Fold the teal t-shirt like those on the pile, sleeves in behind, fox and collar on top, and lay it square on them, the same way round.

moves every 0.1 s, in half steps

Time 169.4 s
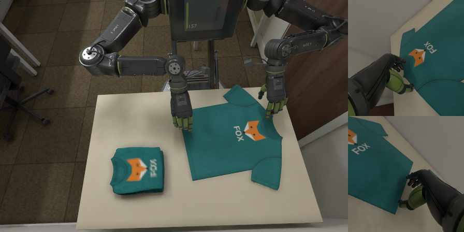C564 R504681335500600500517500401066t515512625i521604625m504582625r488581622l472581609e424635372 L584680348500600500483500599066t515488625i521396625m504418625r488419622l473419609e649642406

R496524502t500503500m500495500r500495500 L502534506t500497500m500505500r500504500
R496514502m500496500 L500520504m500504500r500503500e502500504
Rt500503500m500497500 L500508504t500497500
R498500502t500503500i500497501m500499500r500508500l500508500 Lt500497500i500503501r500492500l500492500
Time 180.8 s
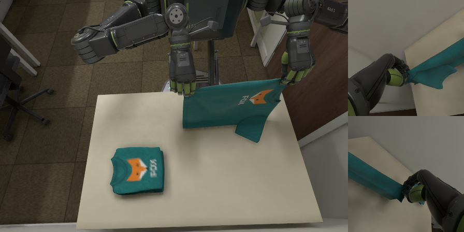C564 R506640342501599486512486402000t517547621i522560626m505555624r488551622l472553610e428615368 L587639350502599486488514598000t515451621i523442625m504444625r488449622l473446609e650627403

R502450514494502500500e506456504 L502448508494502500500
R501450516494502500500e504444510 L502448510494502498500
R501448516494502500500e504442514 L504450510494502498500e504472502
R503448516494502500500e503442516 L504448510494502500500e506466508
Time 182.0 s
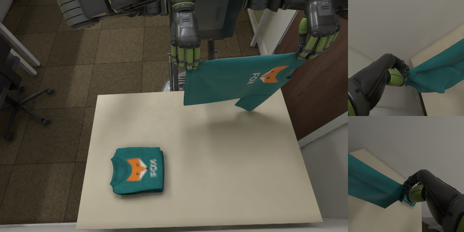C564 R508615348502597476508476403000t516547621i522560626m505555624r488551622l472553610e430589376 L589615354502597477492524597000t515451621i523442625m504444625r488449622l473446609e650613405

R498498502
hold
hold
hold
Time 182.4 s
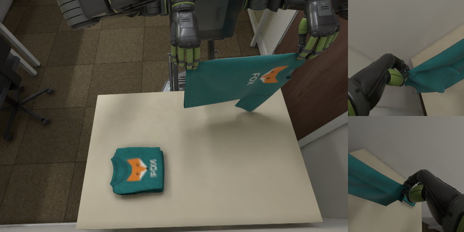C564 R508615348502597476508476403000t516547621i522560626m505555624r488551622l472553610e430589376 L589615354502597476492524597000t515451621i523442625m504444625r488449622l473446609e650613405

hold
hold
hold
hold
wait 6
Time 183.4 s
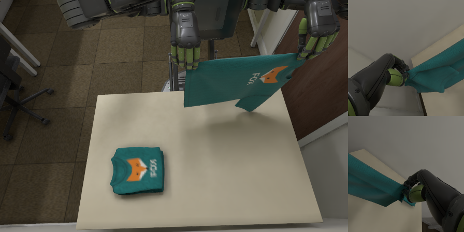C564 R508615348502597476508476403000t516547621i522560626m505555624r488551622l472553610e430589376 L589615354502597476492524597000t515451621i523442625m504444625r488449622l473446609e650613405

R498504498 L500502498
R498510494 L500508494
R498518486 L500520486
R501526478 L501528478502500500500
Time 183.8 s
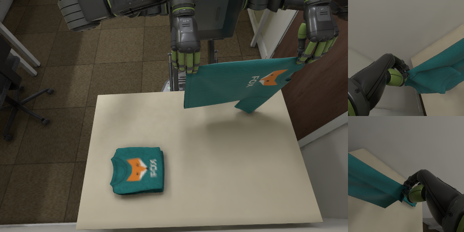C564 R508619345502597476508476403000t516547621i522560626m505555624r488551622l472553610e430590375 L590618352502597477492523597000t515451621i523442625m504444625r488449622l473446609e650615405

R501534470502500498500 L501534472
R501536466504500498500 L501536468502502500500
R499538464504502500500 L501538466504502498500
R501536464 L501538464504500500500
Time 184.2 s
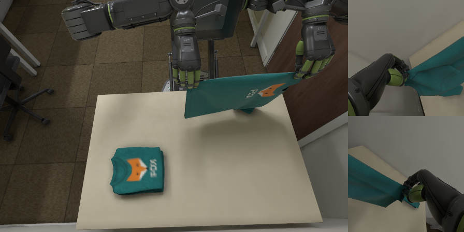C564 R509627338502598479507479402000t516547621i522560626m505555624r488551622l472553610e430596373 L590627344502598480493520598000t515451621i523442625m504444625r488449622l473446609e650619405

R501536464502500500500 L501536462502500500500
R501534462504500500500 L503534464502500500500
R501534462504500500500 L501534464504500500500
R501534462 L501534462
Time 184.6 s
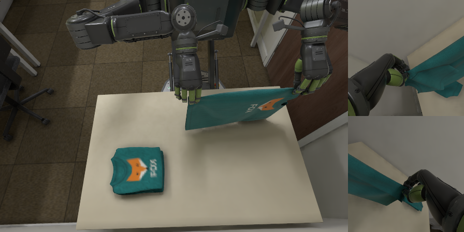C564 R510636329501598482507482402000t516547621i522560626m505555624r488551622l472553610e431601370 L591635335501599483493517598000t515451621i523442625m504444625r488449622l473446609e650623403

R499534462502500500500 L501532462502500500500
R499532462504500500500 L501532462504498500500
R501532460504500500500 L501532462
R501532460 L501534460502500500500
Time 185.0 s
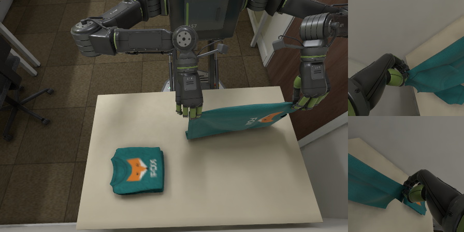C564 R510643320501599485508485401000t516547621i522560626m505555625r488551622l472553610e432606368 L592643326502599485492515599000t515451621i523442625m504444625r488449622l473446609e648626400

R501532462502500498500 L501534460504500500500e490506486
R501532462504500498500 L501532462e490510486
R501534460504500500500 L501532462502500500500e490512486
R501534460 L501534462504500500500
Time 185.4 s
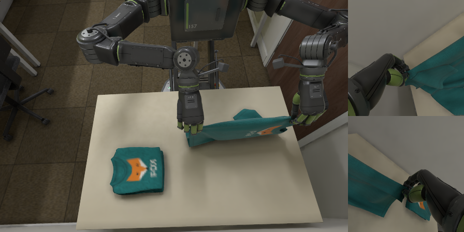C564 R511651311501599488508488401000t516547621i522560626m505555625r488551622l472553610e435611365 L592651317501599489492511599000t515451621i523442625m504444625r488449622l473446609e645629396

R501530462502500500500 L501530462502500500500
R501534462 L501536462502500500500
R501534462502500500500 L503534462502500500500
R501534462502500500500 L503532462502500500500
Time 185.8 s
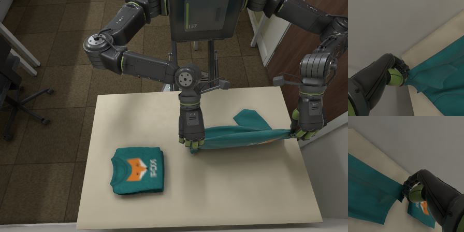C564 R512659302500600491508491401000t516547621i522560626m505555625r488551622l472553610e438615363 L593659308501600491492509599000t515451621i523442625m504444625r488449622l473446609e642632392

R501534462502502500500 L501532462502500500500
R501532462502502498500 L499534462502500500500
R501532462502500498500 L501534464502500500500
R501534462502500500500 L501534464502500500500
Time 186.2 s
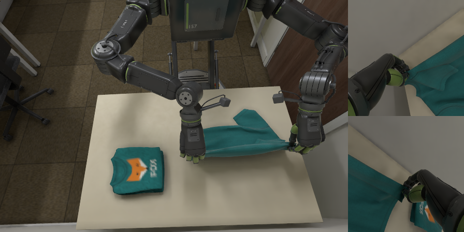C564 R512667293501600493507493401000t516547621i522560626m505555625r488551622l472553610e443619361 L594667299500600494492506600000t515451621i523442625m504444625r488449622l473446609e638635388

R501534462502500500500 L503532462502500500500
R501534462502500500500 L503534462502500500500
R499532462502500500500 L501534462502500500500
R501532462502500500500 L501534462
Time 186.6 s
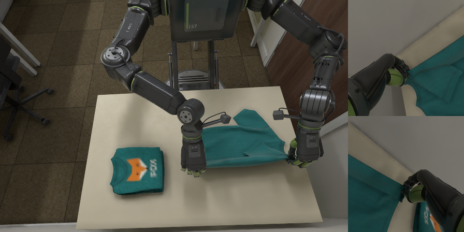C564 R513676284500600496508496400000t516547621i522560626m505555625r488551622l472553610e449623359 L594675290500600496493504600000t515451621i523442625m504444625r488449622l473446609e633638383

R501532462502500500500 L501532462502500498500
R501534462502500500500 L501532462
R501532462502500500500 L501532462502500500500
R501532462 L501534464
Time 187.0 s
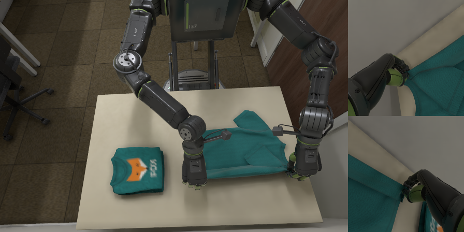C564 R514684275500600499508499400000t516547621i522560626m505555625r488551622l472553610e458628357 L595683281500600499493501600000t515451621i523442625m504444625r488449622l473446609e626640378

R501528466500500500500 L501530468502500500500
R501524472502500500500 L501524472
R501516480 L501514480
R498510490 L500506490500500500500
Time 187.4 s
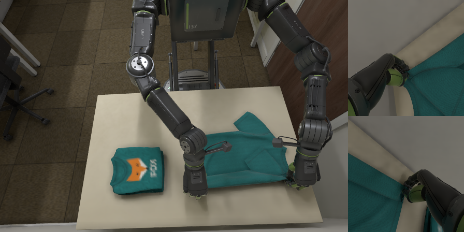C564 R514689269500600500508500400000t516547621i522560626m505555625r488551622l472553610e467631356 L596689276500600500493500600000t515451621i523442625m504444625r488449622l473446609e619642373

L498502498
R498498502
hold
L500496502
hold
R498502500 L500500500500498500500
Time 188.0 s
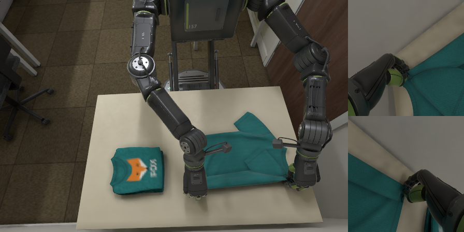C564 R514689269500600500508500400000t516547621i522560626m505555625r488551622l472553610e468632356 L595689275500600500493500600000t515451621i523442625m504444625r488449622l473446609e618642373

R498504498500502500500 L500502498
R500504498 L498504498
R500502498t505532479 L498502498t506469480
Rt503523487i498479491m499492496r500502500l500502500 Lt504478487i497518492m501508496r500498500l499498500
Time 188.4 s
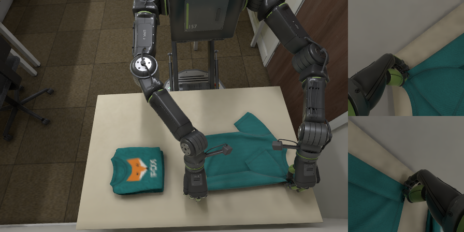C564 R514691268500600500507500400000t516547621i522559626m505555625r488551622l472553610e470633356 L596690274500600500492500600000t515451621i523442625m504444625r488449622l473446609e617642372

R498498500t500504498i499490496m499499499r500506500l500506500 Lt501497499i497508498m501502499r500495500l499495500
Rt499490503i500498499m499503501r500508500l500507500 L498496502t500512503i498500500m500497500r500493500l500494500
Rt499487503i500499499m500504500l500506500 L498496502t500515504i498500500r500494500l500494500
Rt499487503m500503501 Lt500515504m500497501
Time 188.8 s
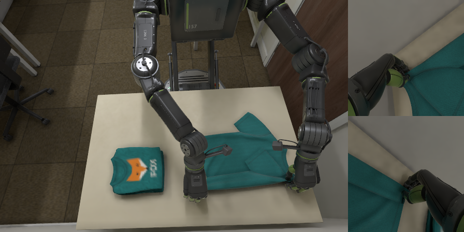C564 R514691267500600500507500400004t515539623i521558625m504558625r488558622l472559609e471633356 L596690274500600500492500600003t515460623i521442625m504442625r488442622l472440609e616642372

Rt500488501i500505500m500506500r500506500l500506500 Lt500512502i499495500m500494501r500494500l500494500
Rt500494500 L498496502t500507500i500495500
R498496504t500498500m500503500 Lt500505499m500497500
hold
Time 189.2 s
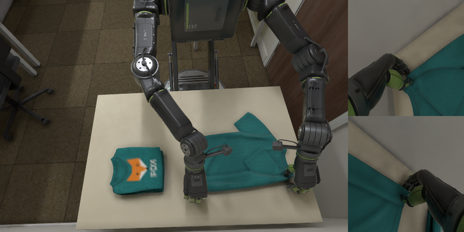C564 R514691268500600500507500400019t515529624i521562625m504563625r488564622l472565609e471633356 L596690274500600500492500600019t515471624i521437625m504437626r488436622l472434609e616642372

R498496502t500496500i500505500m500505500r500505500l501505500 L498496502t500504500i500495500m500495500r500495500l500495500
Rt500496500 Lt500503500
R500494500t500495500i500506500m500505500r500505500l500506500 L500494500t500504500i500494500m500494500r500494500l500494500
R500492500t500494500i500506500m500505500r500505500l500506500 L500492500t500505500i500494500m500495500r500494500l500494500
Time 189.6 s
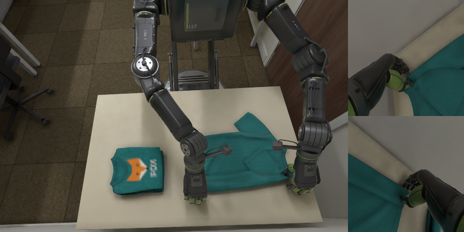C564 R514690267500600500507500400027t515526624i521568625m504568625r488569622l473570610e471632356 L596690274500600500492500600028t515475624i521432625m504432626r488431622l472429609e616642372

R500490502i500506500m500505500r500505500l500506500 L498490500t500505500i500495500m500495500r500495500l500495500
R498486502t500496500 L498486502
R496480502t500497500i500503500m500503500r500503500l500503500 L498480502t500503500i500497500m500497500r500498500l500498500e498486496
R498474504 L500474502i500498500
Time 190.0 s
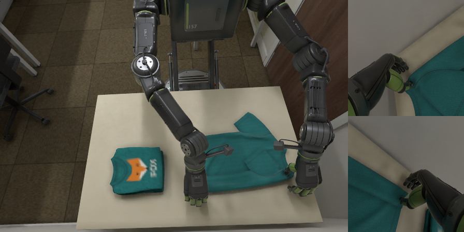C564 R514688267500600500507500400038t515521624i521574625m504573625r488574622l473576610e471631356 L596687274500600500492500600038t515479624i521427625m504427626r488426622l472424610e616640372

R498468504t500498500i500502500m500502500r500502500l500502500 L500466502t500502500i500498500m500498500r500498500l500498500
R498462504 L498460502t500502500
R498458504 L498458502
R498472504 L498472502
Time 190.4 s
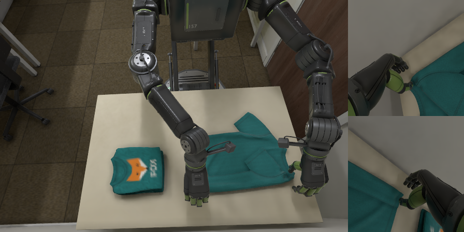C564 R514680267500600500507500400041t514519624i521575625m504575625r488576622l473578610e470627356 L596680274500600500492500600042t515481624i521425625m504425626r488424622l472423610e617636371

hold
L498496502
hold
hold
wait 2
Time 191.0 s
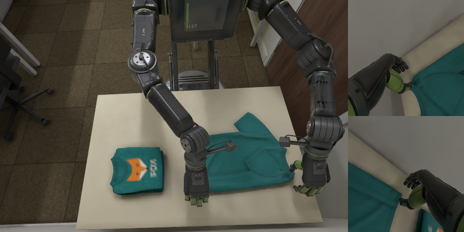C564 R514679267500600500507500400042t514519624i521575625m504575625r488576622l473578610e470627356 L596679274500600500492500600042t515482624i521425625m504425626r488424622l472423610e617636371

R496498504 L498498504
hold
R498498504
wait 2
R498490510 L496488510
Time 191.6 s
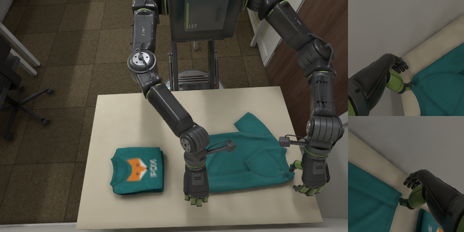C564 R514679267500600500507500400042t514519624i521575625m504575625r488576622l473578610e470627356 L596679274500600500492500600042t515482624i521425625m504425626r488424622l472423610e617636371

R495482518i500499500l500499500 L493478520t500499500
R493468528500498500500 L491460536500498500500
R493458538t501501500i500501500r500499500 L486450550i500501500m500501499r500501500
R492456548502498500500t501500500i500499500m500499500 L482452561500498500500
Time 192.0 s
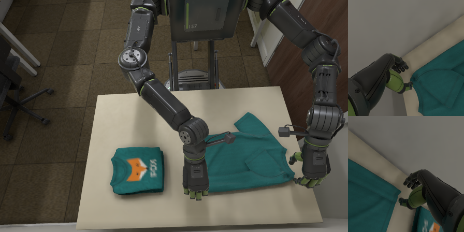C564 R513673272500600499508499400041t515519624i521575625m504575625r488576622l472577610e462623356 L594672281500600500491500600041t515481624i521425625m504425625r488424622l472423610e623635375

R490462556502496500500 L480464569m500501500e541488527
R490472558i500499500 L480478573l500501500
R492484560 L478488575502498500500
R492490560 L477492579
